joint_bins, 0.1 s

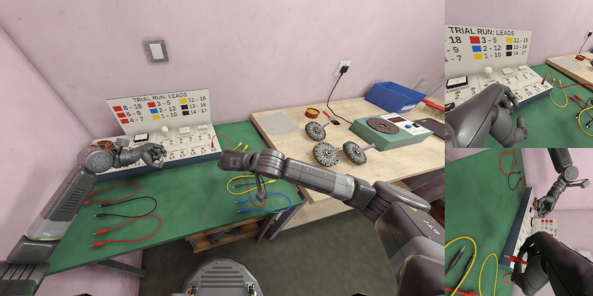R joints 55 39 -71 119 36 -50 -24, 462 -30 978, 70 -1 -72, 0 100 0, 1, tips 18 34 106, 19 56 108, 7 45 63, -10 43 56, -22 42 51. L joints 13 46 -6 111 68 -62 36, 463 231 991, 2 -67 -74, -100 -3 0, 11, tips 18 -28 106, 18 -66 108, 6 -43 74, -10 -40 66, -21 -39 60. Torso joints 362. Base. Head 0 45. Camera 75 1 1456, 70 0 -71, 0 -100 0

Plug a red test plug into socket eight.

124 134 128 132 120 136 125 0 128 128 128 128 128 128 128 128 128 128 128 128 128 128 128 128 128 128 128 128 128 128 29 128 128 128 128 128 128 128 128 128 128 128 128 128 128 128 128 128 128 128 128 128
